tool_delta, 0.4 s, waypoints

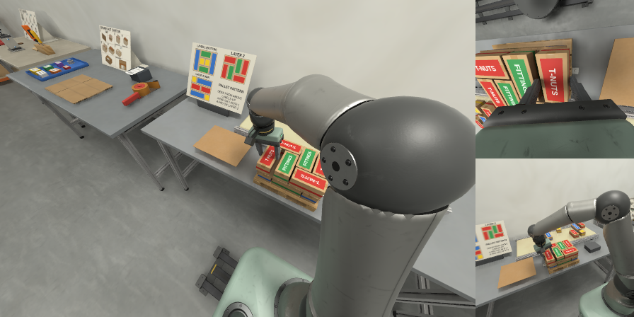R 122 468 403, 26 96 -7, -83 26 49, 60. Base. Camera 550, 0 78 63, 100 0 0

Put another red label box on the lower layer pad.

R499489502506508500500 B500500500
